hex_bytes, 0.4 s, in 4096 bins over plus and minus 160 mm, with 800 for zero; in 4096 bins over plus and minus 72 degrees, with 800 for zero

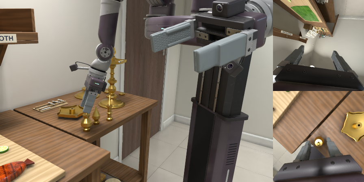R -182 302 792, -30 95 -12, -35 1 94, 54. L 61 27 317, -86 31 -41, 47 13 -88, 94. Base. Camera 403, 1 28 96, 100 -5 0

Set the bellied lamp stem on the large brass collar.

7597ED9EE8008008006E2800800800800800800000800800800
